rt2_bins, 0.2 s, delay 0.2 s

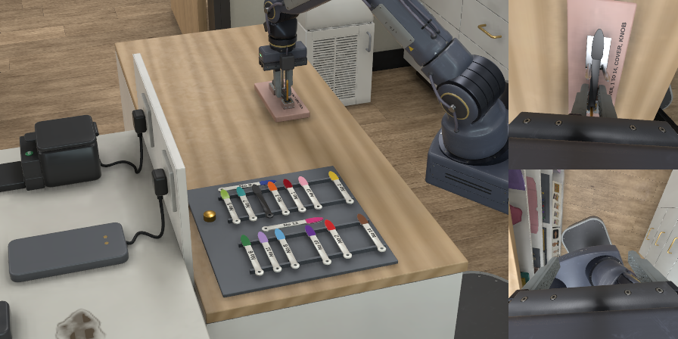R 251 -170 281, 0 0 -100, -31 -95 0, 110. L 566 206 45, 0 0 -100, -54 -84 0, 15. Base. Camera -666 1672 1000, 57 -63 -53, -75 -66 -2

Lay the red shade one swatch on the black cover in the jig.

0 128 128 128 128 128 128 0 128 128 137 128 128 128 213 128 128 128
